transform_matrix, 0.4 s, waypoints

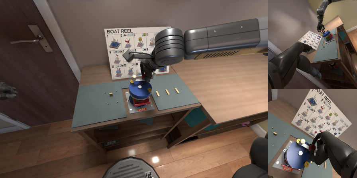R 475 -153 153, 1 0 -100, 100 -6 1, 10, tips 14 29 107, 19 64 108, 6 45 62, -10 43 56, -22 42 51. L 389 345 186, 21 -45 -87, -37 78 -50, 96, tips 15 12 123, 21 -106 124, 4 -106 125, -13 -107 122, -28 -104 102. Base. Head -13 40. Camera 155 -18 462, 63 -17 -75, -22 -97 4
right matrix: 0.064 0.998 0.008 0.475 0.998 -0.064 0.000 -0.153 0.001 0.008 -1.000 0.153; gripper: 0.010; thumb: 0.014 0.029 0.107; index: 0.019 0.064 0.108; middle: 0.006 0.045 0.062; ring: -0.010 0.043 0.056; little: -0.022 0.042 0.051
left matrix: -0.906 -0.366 0.213 0.389 -0.424 0.784 -0.454 0.345 -0.001 -0.502 -0.865 0.186; gripper: 0.096; thumb: 0.015 0.012 0.123; index: 0.021 -0.106 0.124; middle: 0.004 -0.106 0.125; ring: -0.013 -0.107 0.122; little: -0.028 -0.104 0.102
base: 0.000 0.000 0.000
head: -0.227 0.697

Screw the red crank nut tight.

right matrix: 0.067 0.998 0.005 0.474 0.998 -0.067 0.000 -0.153 0.000 0.005 -1.000 0.152; gripper: 0.016; thumb: 0.013 0.024 0.107; index: 0.018 0.069 0.108; ring: -0.011 0.043 0.056; little: -0.021 0.041 0.052
left matrix: -0.906 -0.366 0.214 0.389 -0.424 0.784 -0.454 0.345 -0.002 -0.502 -0.865 0.186
head: -0.230 0.697
